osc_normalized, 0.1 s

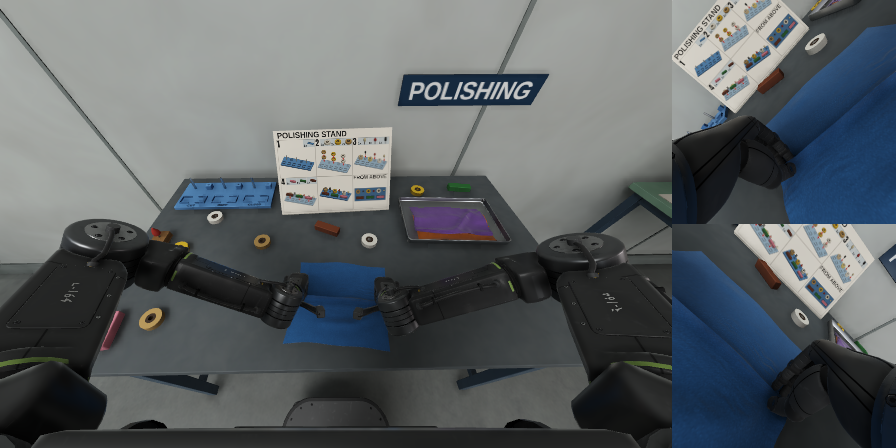R 399 -121 13, 2 -3 -100, 100 -6 2, 6, tips 12 21 104, 18 40 105, 3 39 105, -11 40 102, -23 40 92. L 412 94 12, 3 2 -100, -100 7 -2, 0, tips 13 -33 103, 17 -46 105, 3 -46 105, -11 -42 102, -23 -44 92. Base. Head 0 48. Camera 132 0 628, 67 0 -74, 0 -100 0

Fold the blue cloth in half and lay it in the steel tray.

[0.000, 0.000, 0.000, 0.000, 0.000, 0.000, 1.00, 0.001, 0.031, -0.007, 0.000, -0.019, -0.005, 0.001, -0.008, 0.001, 0.000, 0.000, 0.000, 0.000, 0.000, 0.000, 0.000, 0.000, 0.000, 0.000, 0.000, 0.000, 1.00, 0.004, -0.007, -0.004, 0.000, 0.000, 0.000, 0.000, 0.000, 0.000, 0.000, 0.000, 0.000, 0.000, 0.000, 0.000, 0.000, 0.000, 0.000, 0.000, 0.000]
